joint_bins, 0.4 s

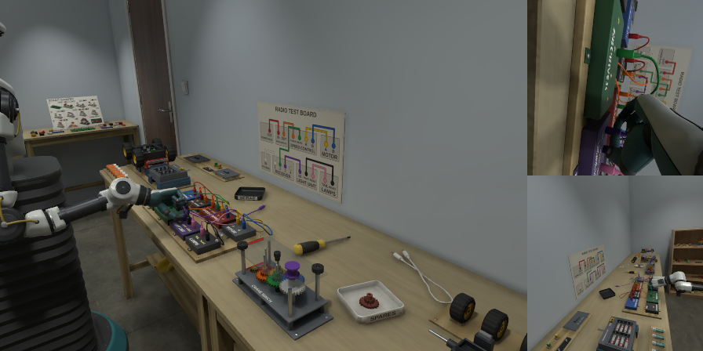R joints -9 24 109 -12 -36 -27, 473 -408 48, 48 -68 -56, 84 54 7, 0, tips 17 36 106, 18 57 108, 7 46 63, -11 44 55, -22 42 51. Torso joints 340. Base. Camera 84 -1446 533, 53 79 -31, 82 -57 -3

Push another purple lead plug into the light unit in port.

128 126 125 127 131 128 0 128 128 128 128 128 128 128 128 128 128 128 128 128 128 128 128 128 128 128
